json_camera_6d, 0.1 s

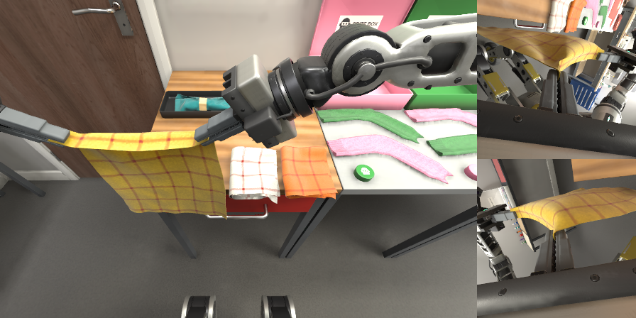R -50 -36 317, -83 34 44, 55 50 67, 2. L -271 -34 317, 83 33 45, 56 -51 -65, 2. Base. Head 0 52. Camera 1250, 0 -62 -79
{"right": {"position": [-0.050, -0.036, 0.317], "rotation": [-0.003, -0.798, 0.603, 0.554, 0.501, 0.665], "gripper": 0.002}, "left": {"position": [-0.271, -0.034, 0.317], "rotation": [-0.014, -0.793, 0.610, 0.557, -0.512, -0.654], "gripper": 0.002}, "base": [0.000, 0.000, 0.000], "head": [0.000, 0.908]}

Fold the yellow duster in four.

{"right": {"position": [-0.050, -0.050, 0.333], "rotation": [0.006, -0.803, 0.596, 0.554, 0.499, 0.667], "gripper": 0.003}, "left": {"position": [-0.271, -0.048, 0.333], "rotation": [-0.023, -0.803, 0.595, 0.557, -0.505, -0.659], "gripper": 0.003}, "base": [0.000, 0.000, 0.000], "head": [0.000, 0.908]}
